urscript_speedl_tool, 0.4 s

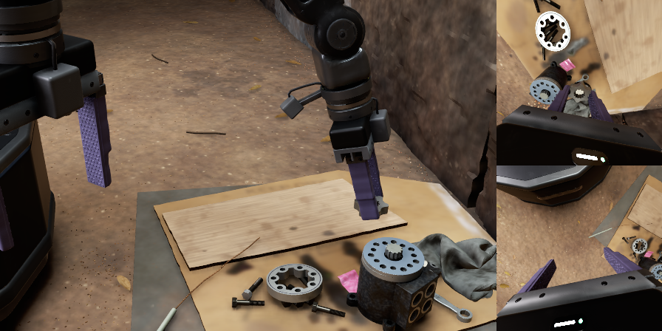R -181 302 460, 0 100 0, 52 0 85, 110. L 184 474 724, 28 96 -8, 29 0 96, 44. Camera 601, 0 50 87, 100 -1 0

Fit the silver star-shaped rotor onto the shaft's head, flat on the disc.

speedl(in_tool([0.000, 0.000, 0.000, 0.00, 0.00, 0.00]), a=5) # right
rq_move(0) # right
speedl(in_tool([-0.093, -0.166, -0.005, 0.03, -0.01, 0.12]), a=5) # left
rq_move(175) # left
